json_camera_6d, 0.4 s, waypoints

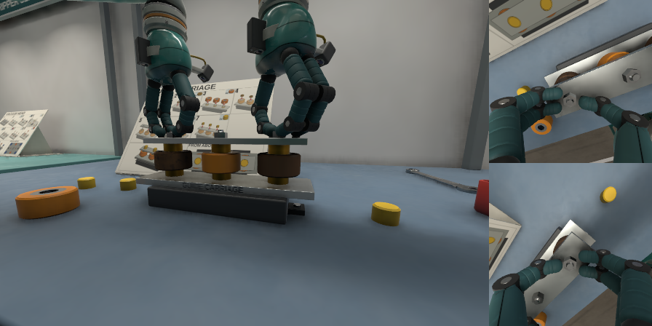R 48 -33 235, 1 99 14, 43 12 -90, 21, tips 0 -19 129, 12 19 131, -12 19 131. L -116 -41 283, 0 99 14, 73 10 -68, 21, tips 0 20 129, 12 -18 130, -12 -19 130. Base. Camera 101, 0 -99 -14
{"right": {"position": [0.048, -0.033, 0.235], "rotation": [0.905, -0.064, 0.421, 0.426, 0.119, -0.897], "gripper": 0.021, "thumb": [0.000, -0.019, 0.129], "index": [0.012, 0.019, 0.131], "middle": [-0.012, 0.019, 0.131]}, "left": {"position": [-0.116, -0.041, 0.283], "rotation": [0.685, -0.108, 0.720, 0.728, 0.095, -0.679], "gripper": 0.021, "thumb": [0.000, 0.020, 0.129], "index": [0.012, -0.018, 0.130], "middle": [-0.012, -0.019, 0.130]}, "base": [0.000, 0.000, 0.000]}

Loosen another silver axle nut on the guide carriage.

{"right": {"position": [0.049, -0.033, 0.235], "rotation": [0.879, 0.056, -0.473, -0.476, 0.122, -0.871], "gripper": 0.021, "thumb": [0.000, -0.018, 0.129], "index": [0.012, 0.019, 0.131], "middle": [-0.012, 0.019, 0.130]}, "left": {"position": [-0.117, -0.041, 0.283], "rotation": [0.993, 0.008, -0.119, -0.119, 0.146, -0.982], "gripper": 0.021, "thumb": [0.000, 0.020, 0.129], "index": [0.012, -0.019, 0.131], "middle": [-0.012, -0.019, 0.130]}, "base": [0.000, 0.000, 0.000]}
